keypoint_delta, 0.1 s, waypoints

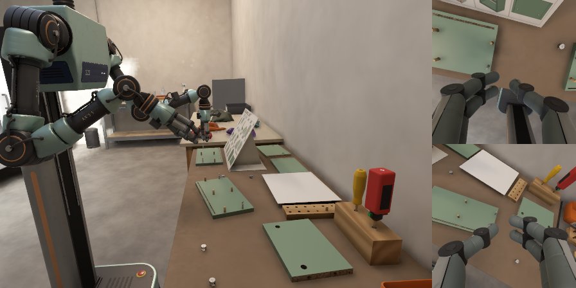R -77 174 751, 72 67 15, 48 -33 -81, 14, tips 0 -16 145, 12 15 146, -12 15 147. L -63 295 1257, -1 100 0, 20 0 -98, 13, tips 0 16 146, 12 -14 146, -12 -15 147. Base. Camera 458, -1 25 97, 100 4 0

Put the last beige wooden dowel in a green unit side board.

R500500501497501502501498495i500500500m500499499 L499501501503500496501501504t500501500i500499500m500500500 B500500500
